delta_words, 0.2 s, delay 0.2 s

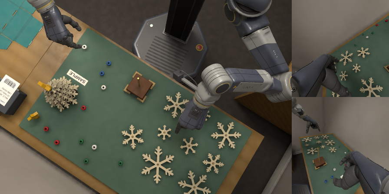R -233 867 313, 42 91 -2, 5 -4 -100, 30, tips 15 16 125, 15 78 126, 6 44 74, -10 40 66, -21 39 60. L 134 927 42, 0 100 0, 44 0 90, 72, tips 15 12 123, 15 -106 124, 6 -44 75, -10 -40 67, -21 -39 59. Base. Camera 1173, 0 99 12, 100 0 0

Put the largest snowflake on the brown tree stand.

R down 38 tipaway 0 open 1t500499499i500500499m500500499l501500499 L down 38 tipaway 0 close 1t500500500i500500500m500501500r500500500l500500500 B500500500
